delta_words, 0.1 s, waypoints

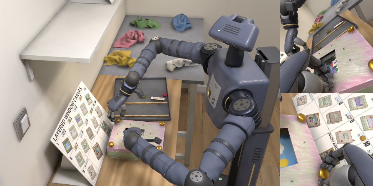R -129 1079 1274, 0 100 0, -84 0 -54, 18, tips 14 30 124, 24 62 125, 6 63 125, -10 43 56, -22 42 51. L -34 1079 1097, -2 96 27, 2 27 -96, 3, tips 15 -39 124, 23 -57 126, 6 -56 126, -10 -40 67, -22 -39 60. Base. Camera 1165, -1 59 81, 100 2 0

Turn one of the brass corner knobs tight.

R left 2 down 1 cw 33 close 15t503513497i499493498m501495498r500500500l501499501 L right 1 down 15 near 2 tipnear 1 tipright 1 open 22t499522503i500500500m500500500r500500500l500500500 B500500500
